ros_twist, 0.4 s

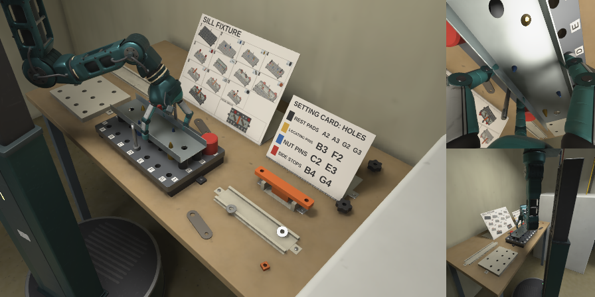R 211 -284 98, 5 4 -100, -23 97 3, 105, tips 0 -52 153, 70 40 151, -43 25 154. Base. Camera -496 -851 776, 66 36 -66, 48 -88 1

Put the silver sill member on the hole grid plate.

twist: {linear: {x: 0.001, y: -0.001, z: -0.022}, angular: {x: -0.01, y: -0.01, z: 0.00}}
gripper: {position: 0.090}
thumb: {thumb_x: 0.000, thumb_y: -0.016, thumb_z: 0.006}
index: {index_x: 0.017, index_y: 0.009, index_z: 0.005}
middle: {middle_x: -0.015, middle_y: 0.009, middle_z: 0.007}
cmd_vel: {linear: {x: 0.000, y: 0.000}, angular: {z: 0.000}}
